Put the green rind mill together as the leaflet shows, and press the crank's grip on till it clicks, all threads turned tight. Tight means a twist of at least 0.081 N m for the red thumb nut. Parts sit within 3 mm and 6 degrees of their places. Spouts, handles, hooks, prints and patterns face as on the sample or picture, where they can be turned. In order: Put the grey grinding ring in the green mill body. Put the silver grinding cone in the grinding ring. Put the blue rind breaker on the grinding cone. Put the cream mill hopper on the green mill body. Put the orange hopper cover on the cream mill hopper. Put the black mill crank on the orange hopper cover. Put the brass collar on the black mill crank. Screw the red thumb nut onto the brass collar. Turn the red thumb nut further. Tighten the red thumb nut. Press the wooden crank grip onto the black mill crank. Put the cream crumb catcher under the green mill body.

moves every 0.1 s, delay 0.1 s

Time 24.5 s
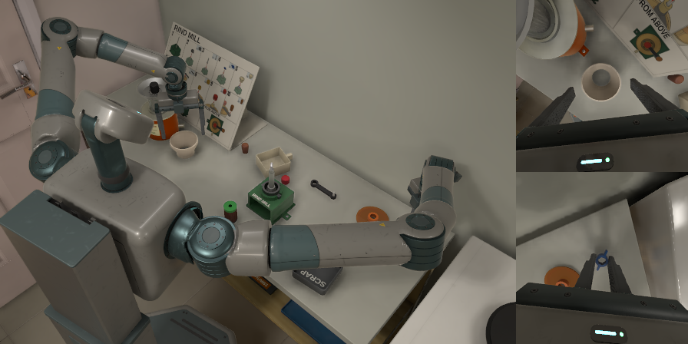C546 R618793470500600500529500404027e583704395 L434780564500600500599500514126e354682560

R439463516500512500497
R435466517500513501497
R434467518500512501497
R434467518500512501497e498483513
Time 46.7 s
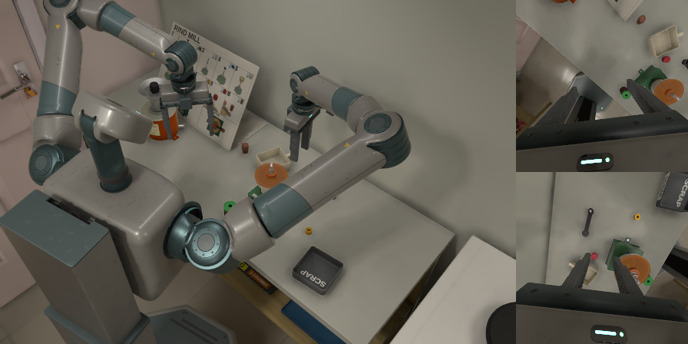C546 R533757515499600500441500419053e566670437 L449737516500600501599500514111e373650547

R527560517501508499500e504534518
R524559515501508499500e503534517
R522554513501507499500e501530516
R517543510501505500500
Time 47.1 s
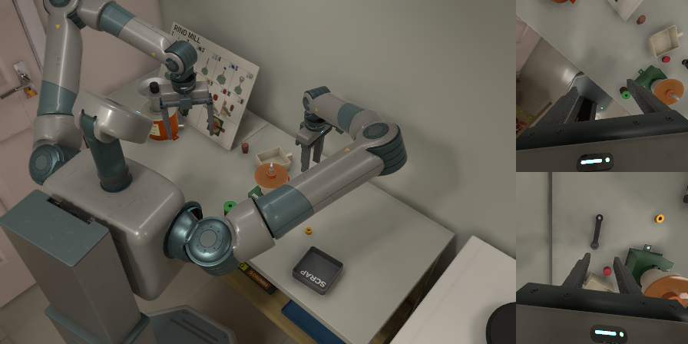C546 R544781522500600500433500426053e568685445 L449737516499600501599500514111e373650547

R512530507501504500500
R506516503
hold
R499500500
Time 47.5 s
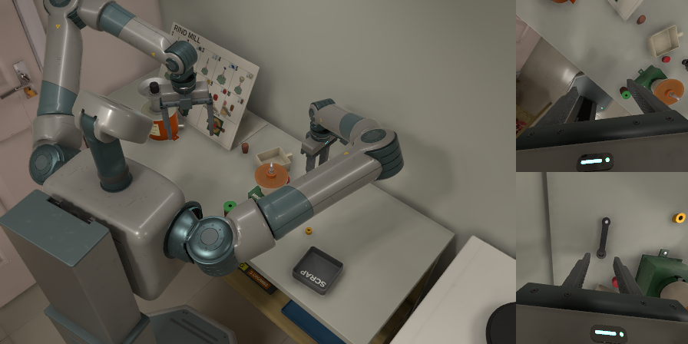C546 R548789523500600500430500428053e569690446 L449737516499600501599500514111e373650547

hold
hold
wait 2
R500507500
R500515500
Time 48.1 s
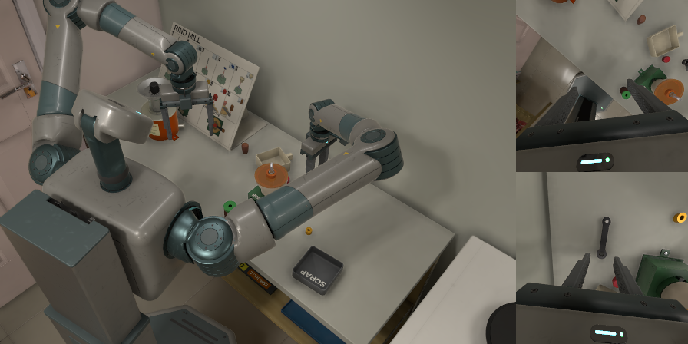C546 R548789524500600501430500428053e569690447 L449737516499600500599500514111e373650547

R500524500
R499526500
R499523499
R499515499
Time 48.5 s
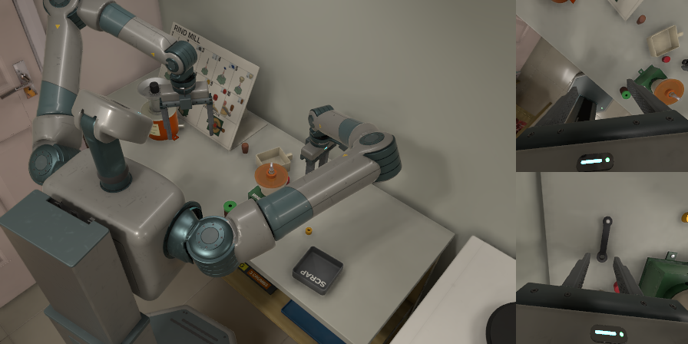C546 R548796524500600500430500428053e569694448 L449737516499600500599500514111e373650547

hold
hold
hold
R500500499500500499471
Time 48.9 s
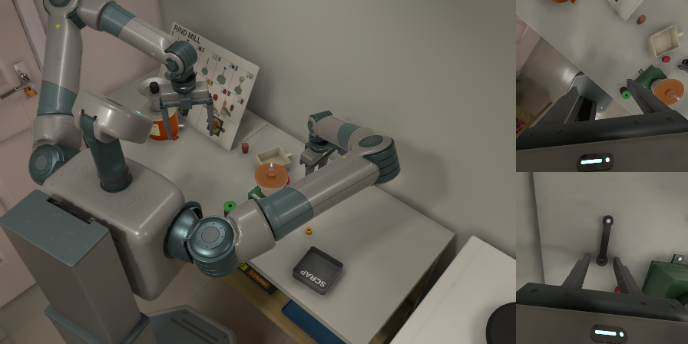C546 R548800524500600500430500428053e569697449 L449737516499600500599500514111e373650547

hold
R499499500
hold
hold
R499499499500500500494
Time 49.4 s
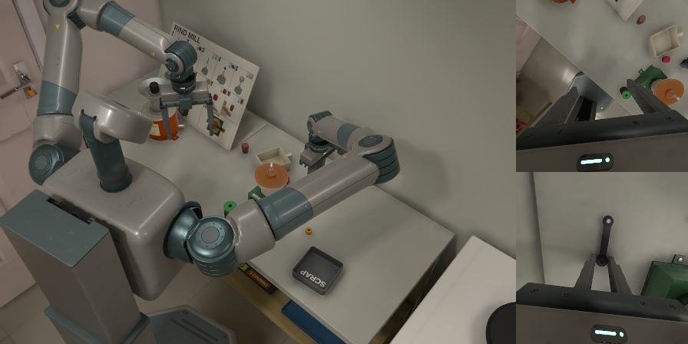C546 R548800524500600500430501428027e569697449 L449737516499600500599500514111e373650547

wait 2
R499489499
R497477498
R492459495e499477494
R485446490500499500500e498468491
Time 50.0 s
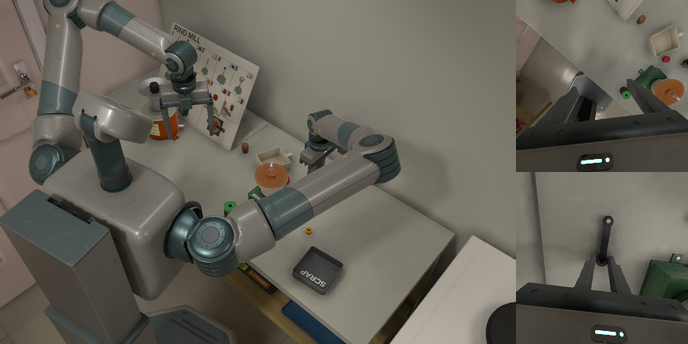C546 R548798524500600501430500428027e569695448 L449737516499600500599501514111e373650547

R478437486e497463488
R473435483499498500500e496463487
R471435481e495463486
R470436481499498500500e493464487
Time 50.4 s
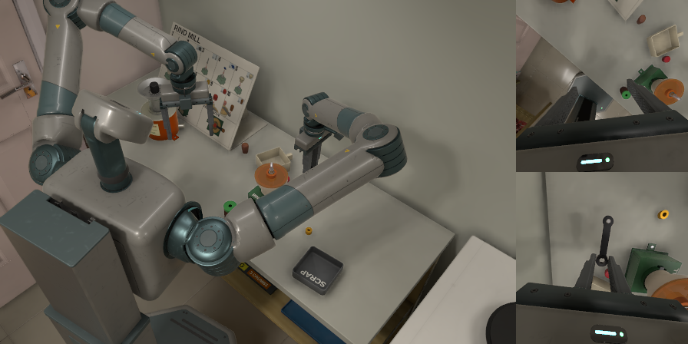C546 R540775519500600501431501427027e568679441 L449737516499600500599500514111e373650547

R468437480e492464487
R465439478e490466489
R458446474499498500500e490468489
R453456470e488471492
